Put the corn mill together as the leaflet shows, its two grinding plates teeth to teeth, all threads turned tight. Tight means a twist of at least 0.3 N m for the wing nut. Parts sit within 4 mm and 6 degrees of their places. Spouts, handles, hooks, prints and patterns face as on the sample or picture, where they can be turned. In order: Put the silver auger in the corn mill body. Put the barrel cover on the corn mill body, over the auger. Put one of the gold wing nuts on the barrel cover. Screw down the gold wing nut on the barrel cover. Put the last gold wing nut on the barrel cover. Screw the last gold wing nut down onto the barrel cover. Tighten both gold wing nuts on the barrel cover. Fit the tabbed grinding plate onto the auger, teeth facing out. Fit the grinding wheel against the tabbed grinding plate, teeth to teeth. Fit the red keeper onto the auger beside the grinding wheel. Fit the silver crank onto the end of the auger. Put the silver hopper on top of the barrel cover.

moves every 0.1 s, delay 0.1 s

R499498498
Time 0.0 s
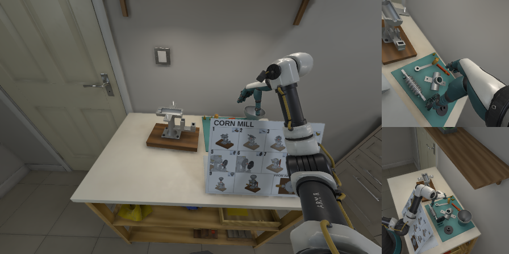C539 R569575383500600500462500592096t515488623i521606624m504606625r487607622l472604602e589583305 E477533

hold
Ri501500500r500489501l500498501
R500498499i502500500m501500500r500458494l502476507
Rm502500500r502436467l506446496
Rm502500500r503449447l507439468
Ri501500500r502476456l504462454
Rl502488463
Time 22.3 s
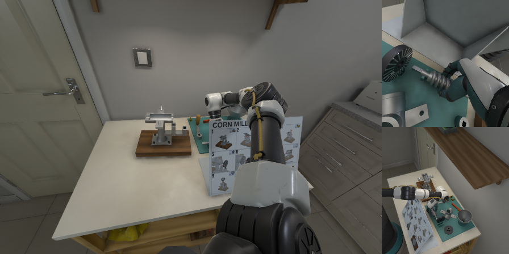C538 R551627383513599508521505402034t515522624i524571625m506571625r490540559l479539554e558543337 E448534

R500482498
R499474498500499500500i498481495r499501499l500501499
R496470498500496500500
R492469498501492500500
R487473499501486499500t504534488m500482493r500501499l500501499
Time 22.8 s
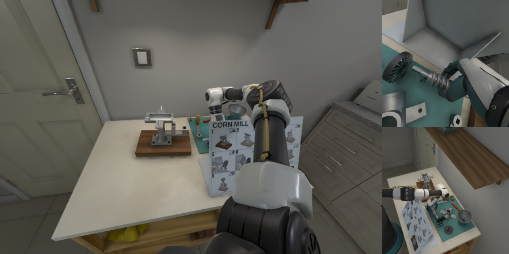C539 R550617383512599509525505403034t515522624i524570626m506571625r490541557l479540552e561540335 E448534

R482479500501480499500
R479483501501476500500
R477484501501475500500
R477485501501474500500
R477485501502474500500
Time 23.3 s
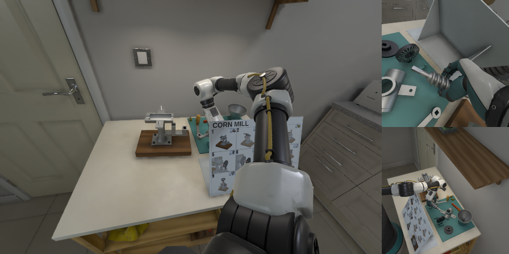C539 R540609385508599515561507421034t515522624i524570626m507571625r490542556l478541551e555530335 E448534

R478484501502474500500
R477484501501474500500
R477484501501475500500
R478484501502475500500
R478483502502474500500
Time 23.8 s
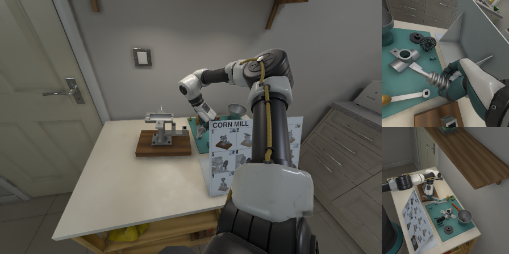C538 R527602387500598519591508460034t515522624i524570626m507571625r490542556l478541551e550521333 E448534

R478483501502474499500
R478481501502474499500
R479480501502474499500
R480479502502475499500
R480478502501475499500
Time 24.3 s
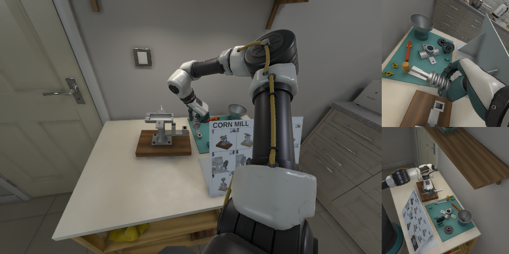C538 R514594389491598520599506512034t515522624i524570626m507571625r490542556l478541551e547512329 E448534

R480477501501475499500
R481477500502475499500
R482476500502475498500
R482476500502475498500
R481478498502475499500
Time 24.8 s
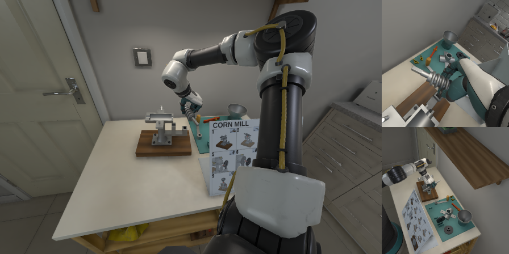C538 R504584390486598517585503553034t515522624i524570626m507571625r490542556l478541551e549506324 E448534

R481480497502476499500
R480482495502475498500
R479484492501475498500
R478487489501475498500
R477491487501475499500
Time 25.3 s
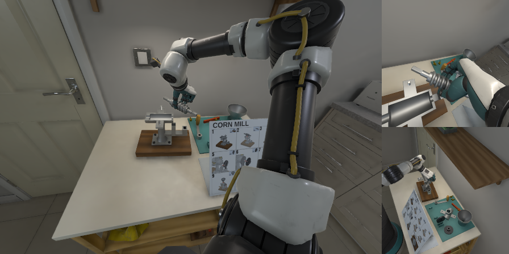C538 R493577388483598512552499585034t515522624i524570626m507571625r490542556l478541551e552502320 E448534

R477494486502475499500
R477497486502476499500
R477501489501477498500t505535488m499482494r500501499l500501500
R478504491501478498500
R482505494501482499500
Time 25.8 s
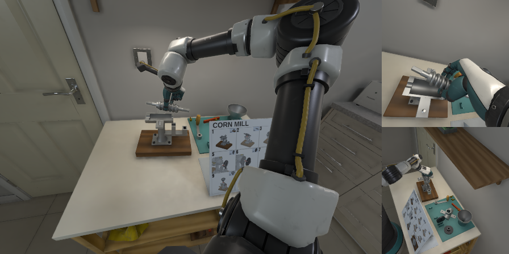C538 R480577382483598506509496600034t515521624i524570626m507570625r490543556l478542551e552502320 E448534

R486505495500486499500
R492502496500492500500
R497499497500496500500
hold
hold
